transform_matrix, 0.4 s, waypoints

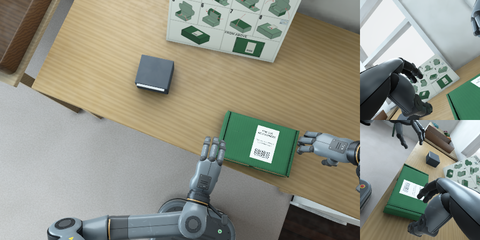R 543 -206 950, -11 -6 -99, 24 97 -9, 60, tips 17 9 124, 27 84 125, 6 86 124, -16 85 121. L 462 82 956, 70 1 -71, -71 -3 -70, 61, tips 17 -8 123, 27 -85 125, 6 -85 124, -16 -85 121. Base. Camera 381 167 1888, 15 5 -99, 30 -95 0
right matrix: -0.963 0.243 -0.114 0.543 0.251 0.966 -0.063 -0.206 0.095 -0.089 -0.991 0.950; gripper: 0.060; thumb: 0.017 0.009 0.124; index: 0.027 0.084 0.125; middle: 0.006 0.086 0.124; ring: -0.016 0.085 0.121
left matrix: 0.028 -0.710 0.704 0.462 -1.000 -0.028 0.012 0.082 0.011 -0.704 -0.710 0.956; gripper: 0.061; thumb: 0.017 -0.008 0.123; index: 0.027 -0.085 0.125; middle: 0.006 -0.085 0.124; ring: -0.016 -0.085 0.121
base: 0.000 0.000 0.000

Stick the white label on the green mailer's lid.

done
